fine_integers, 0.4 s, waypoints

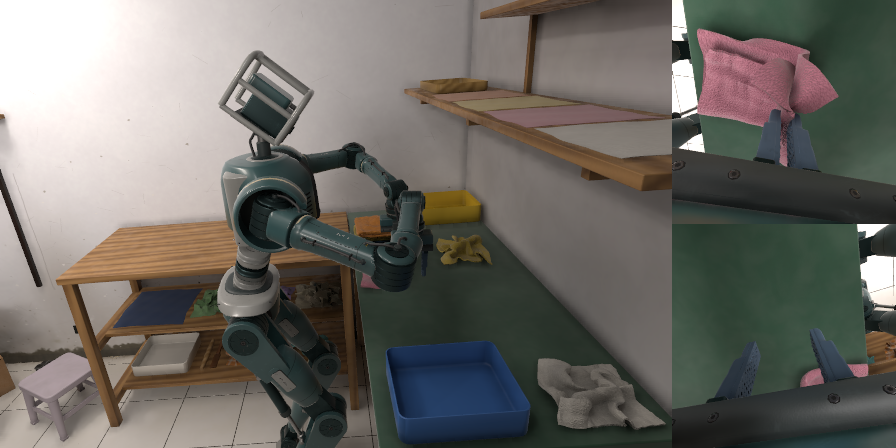R 411 -112 148, -1 0 -100, -99 13 1, 56. L 421 116 115, 3 -1 -100, 99 -15 3, 8. Base. Camera 155 -1166 723, 4 93 -36, 99 -8 -7
41097,-11153,14825,20639,-23633,-98,5581,42100,11571,11466,23607,20351,200,849,0,0,0

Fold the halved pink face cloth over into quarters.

41098,-11147,14824,20641,-23632,-96,5581,41119,11668,11154,23589,20353,213,492,6,3,1
